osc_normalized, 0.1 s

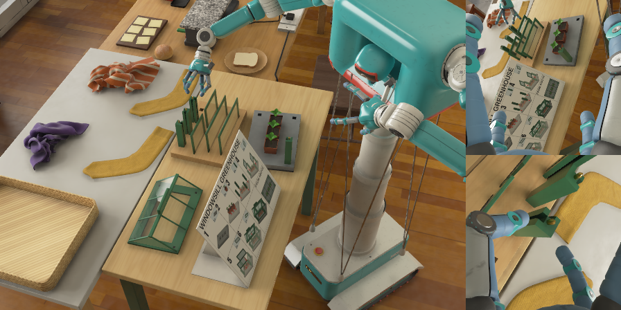R 453 -553 158, 57 44 -69, 62 -79 0, 42, tips 0 -27 123, 96 0 108, 0 28 123, -93 0 111. L 313 145 518, -11 -85 -51, -99 5 13, 126, tips 0 73 123, 73 0 123, 0 -73 123, -73 0 123. Base. Camera 1186 932 1564, -35 -58 -73, -84 54 -3

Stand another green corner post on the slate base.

[0.032, 0.023, -0.055, 0.000, 0.000, 0.000, 0.45, 0.000, 0.017, 0.000, 0.000, 0.000, 0.000, 0.000, -0.014, 0.000, 0.000, 0.000, 0.000, 0.000, 0.000, 0.000, 0.000, 0.000, 0.000, -1.00, 0.000, 0.000, 0.000, 0.000, 0.000, 0.000, 0.000, 0.000, 0.000, 0.000, 0.000, 0.000, 0.000, 0.000, 0.000]
